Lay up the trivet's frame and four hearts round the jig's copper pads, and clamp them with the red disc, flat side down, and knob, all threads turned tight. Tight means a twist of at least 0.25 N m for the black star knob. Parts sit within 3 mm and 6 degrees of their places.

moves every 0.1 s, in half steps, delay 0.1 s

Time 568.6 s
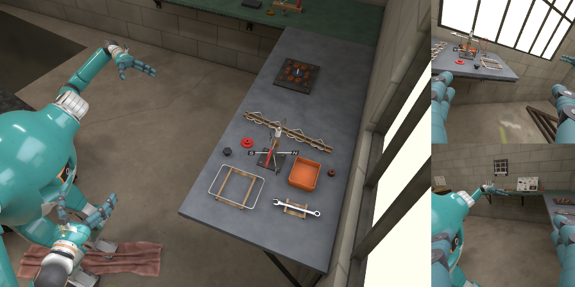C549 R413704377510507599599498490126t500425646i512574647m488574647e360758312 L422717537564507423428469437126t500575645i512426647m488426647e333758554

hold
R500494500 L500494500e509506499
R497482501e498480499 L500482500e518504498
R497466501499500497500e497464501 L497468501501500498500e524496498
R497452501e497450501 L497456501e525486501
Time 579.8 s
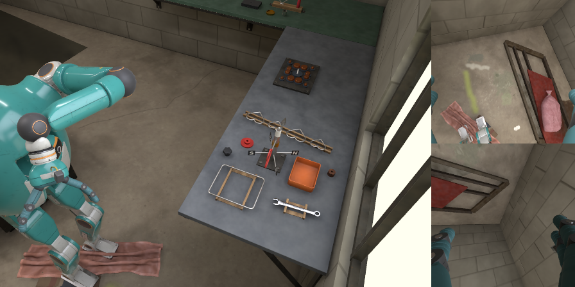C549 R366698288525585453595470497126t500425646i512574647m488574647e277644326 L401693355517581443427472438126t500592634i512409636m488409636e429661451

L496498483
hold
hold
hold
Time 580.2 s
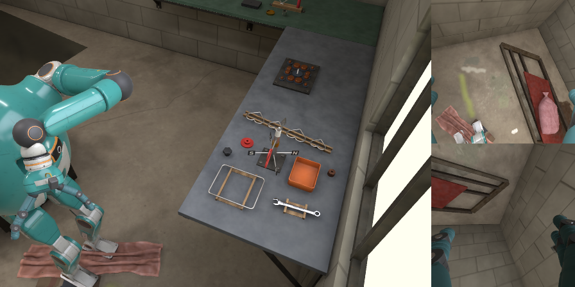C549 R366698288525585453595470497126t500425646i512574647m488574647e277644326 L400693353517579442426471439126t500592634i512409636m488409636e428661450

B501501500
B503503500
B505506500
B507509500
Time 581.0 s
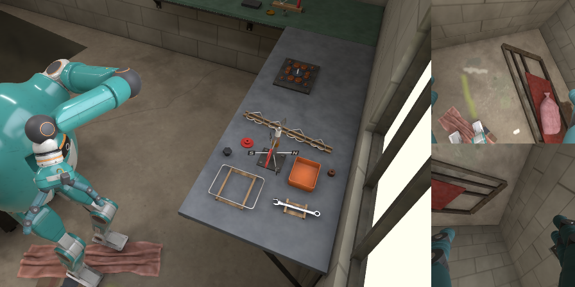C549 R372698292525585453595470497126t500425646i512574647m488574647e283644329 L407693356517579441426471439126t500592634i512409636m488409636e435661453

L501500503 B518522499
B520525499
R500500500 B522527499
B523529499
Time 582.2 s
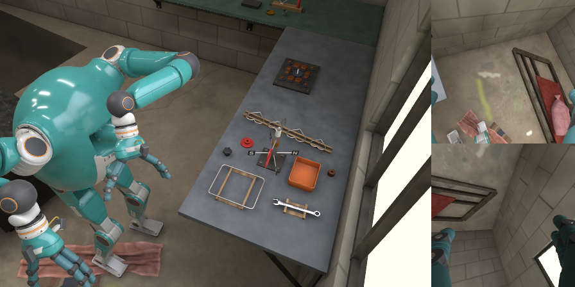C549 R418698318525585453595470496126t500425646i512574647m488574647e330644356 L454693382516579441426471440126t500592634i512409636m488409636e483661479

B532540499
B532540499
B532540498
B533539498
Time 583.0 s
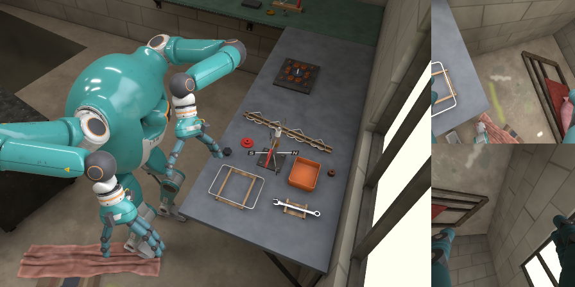C549 R454698337525585453595470495126t500425646i512574647m488574647e363644375 L490693401515579441425471441126t500592634i512409636m488409636e517661496

B529536499
B528535498
B527533498
B525531499
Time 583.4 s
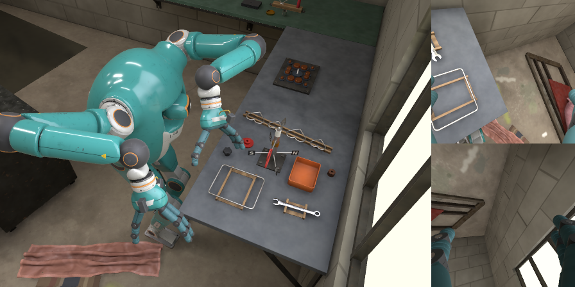C549 R473697347524585453595470495126t500425646i512574647m488574647e385644387 L509693411515579441425471441126t500592634i512409636m488409636e539661507

B524529499
B522528499
B521526499
B519523499
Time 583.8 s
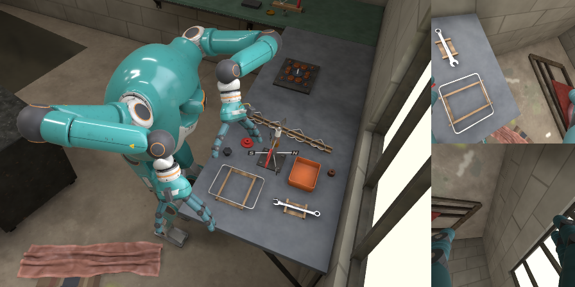C549 R484698353524585453595470495126t500425646i512574647m488574647e395644393 L521693417515579441425471441126t500592634i512409636m488409636e550661512

B516520499
B514518500
B512515500
B511513500
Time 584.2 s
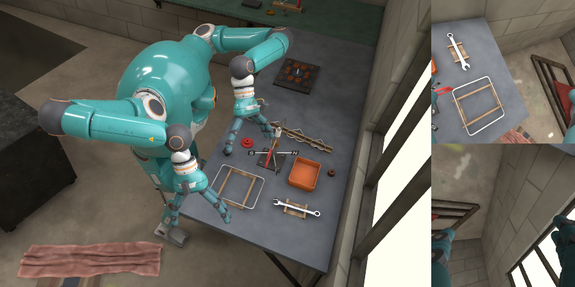C549 R495697359524585452595470494126t500425646i512574647m488574647e407644399 L531693422515579441425471441126t500592634i512409636m488409636e562661519

B508510499
B506507499
B503504500
hold
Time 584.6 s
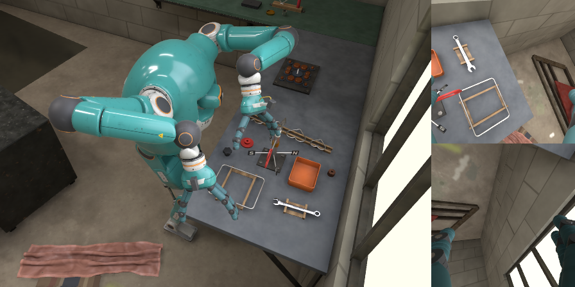C549 R498698361524585452595470494126t500425646i512574647m488574647e411644401 L535693424515579441424470442126t500592634i512409636m488409636e566661520

hold
hold
hold
hold
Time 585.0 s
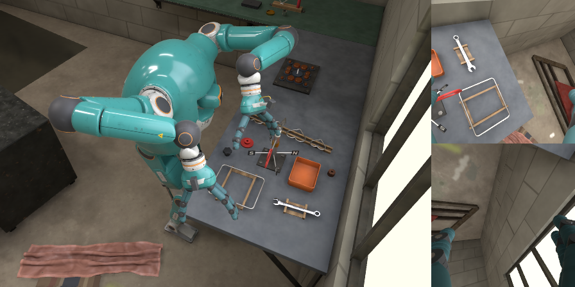C549 R498698361524585452595470494126t500425646i512574647m488574647e411644401 L535693424515579441424471441126t500592634i512409636m488409636e566661520

L493518489505498504500
L483536477511494506500
L473556464515490510500
L468570456521488512500
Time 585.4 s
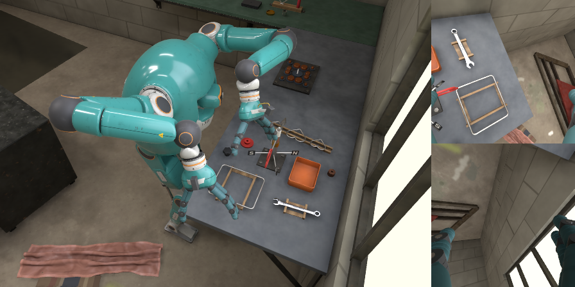C549 R498697361524585452595470494126t500425646i512574647m488574647e411644401 L532700420513584447428471436126t500592634i512409636m488409636e562663514

L468588454527486514500
L471600459529482515500
L482608480530480516500
L496612505530480516500
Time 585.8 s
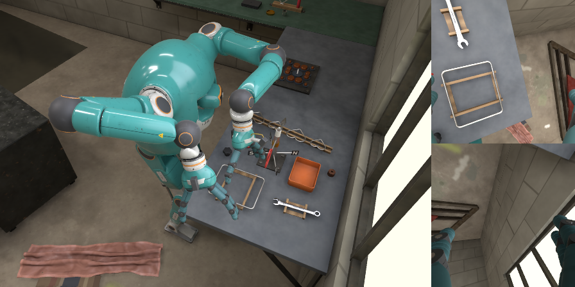C549 R498698361524585452595470494126t500425646i512574647m488574647e411644401 L526718412509593465438478424126t500592634i512409636m488409636e554669502

L513610528529480513500
L522602543528480511500
L524590543526482510500
L519578539522486508500
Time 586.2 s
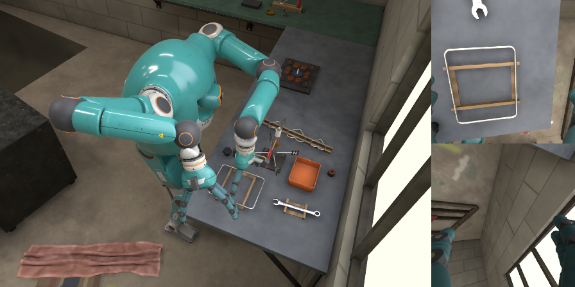C549 R498698361524585452595470494126t500425646i512574647m488574647e411644401 L529741419503599487452490413126t500592634i512409636m488409636e551681497

L516560532518490504500
L512544524514492503500
L507522511
hold
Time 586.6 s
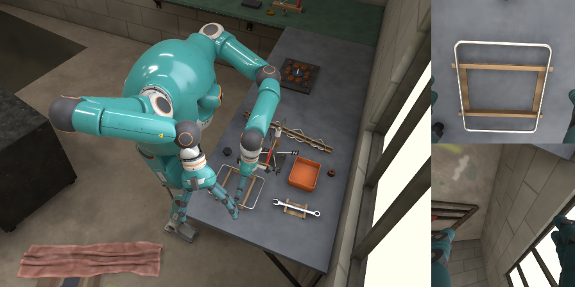C549 R498698361524585452595470494126t500425646i512574647m488574647e411644401 L532753426500600500459500409126t500592634i512409636m488409636e552689498

L500500500
hold
L497502501
L487510506
L474520512502498501500
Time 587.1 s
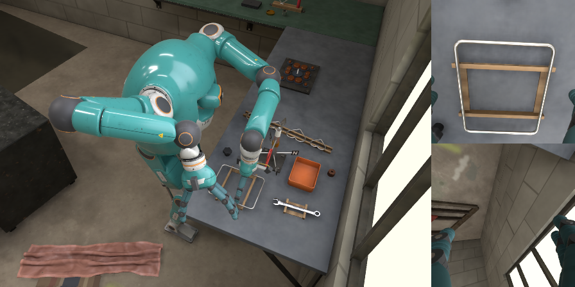C549 R498698361524585452595470494126t500425646i512574647m488574647e411644401 L531754426500600500459500409126t500592634i512409636m488409636e552690498

L468526516
L468526516
L479526509
L490524505
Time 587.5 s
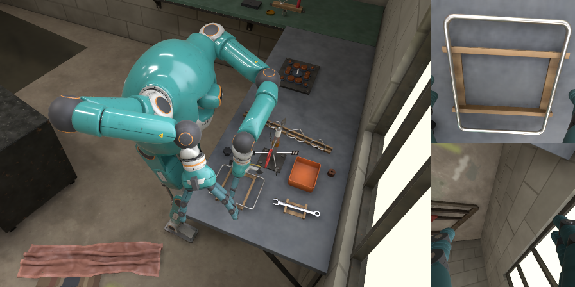C549 R498698361524585452595470494126t500425646i512574647m488574647e411644401 L525759429500600500460500408126t500592634i512409636m488409636e552692498

L495524502
L498522499
L500514500
hold
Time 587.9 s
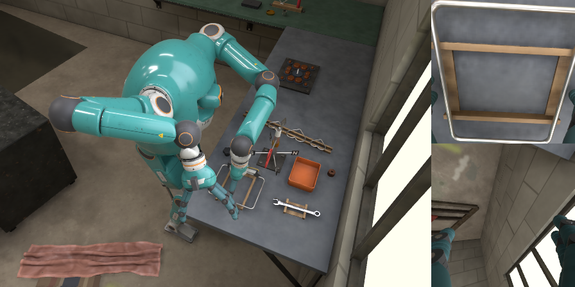C549 R498698361524585452595470494126t500425646i512574647m488574647e411644401 L524764429500600501460500408126t500592634i512409636m488409636e552695498

hold
hold
Lt500495504i500505504m500505504
hold
Lt500495504i500506504m500506504
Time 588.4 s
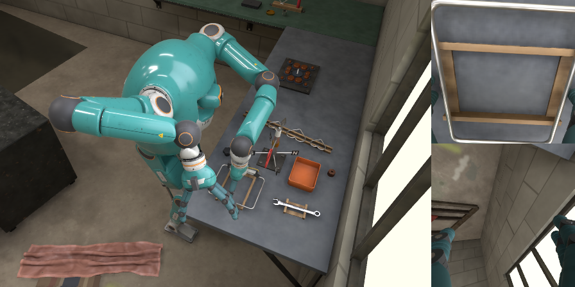C549 R498698361524585452595470494126t500425646i512574647m488574647e411644401 L524764430500600501460500408126t500589637i512412638m488412638e552695498

Lt500494504i500506504m500506504
Lt500499500i500506504m500506504
Li500505503m500505503
Lt500495503i500502501m500502501
Lt500488506i500505502m500505502
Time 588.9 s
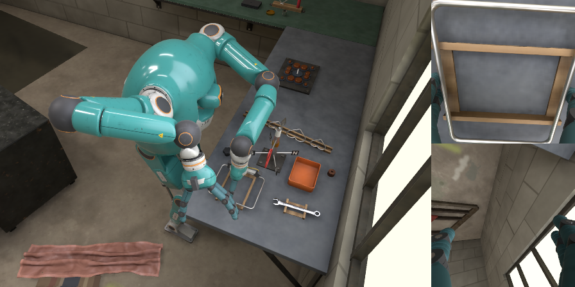C549 R498698361524585452595470494126t500425646i512574647m488574647e411644401 L524764430500600501460500408126t500587638i512416641m488416641e552695498

Lt500482509i500510504m500510504
Li500511505m500511505
Lt500484507i500512505m500512505
hold
L500498500502500501500
L500490500
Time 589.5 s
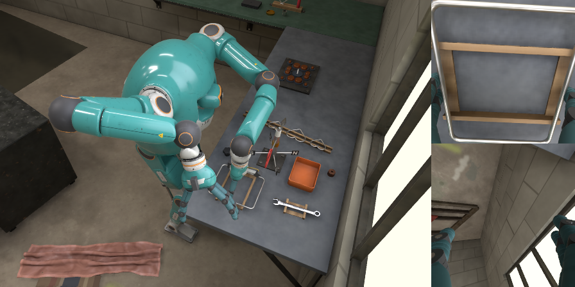C549 R498698361524585452595470494126t500425646i512574647m488574647e411644401 L524763429499600500460500408126t500584640i512417641m488417641e552695498

L496484505
L491482512
L484486520
L477490528
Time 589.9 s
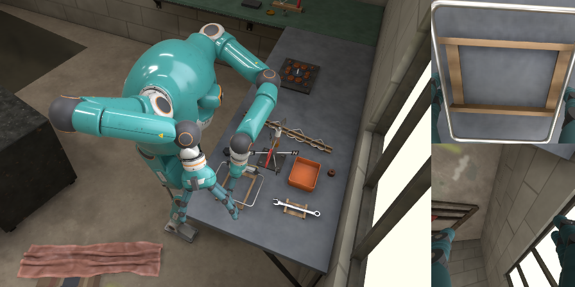C549 R498698361524585452595470494126t500425646i512574647m488574647e411644401 L523761431499600501460501408126t500584640i512417641m488417641e553693499

L475492531
L476494529
L483496523
hold
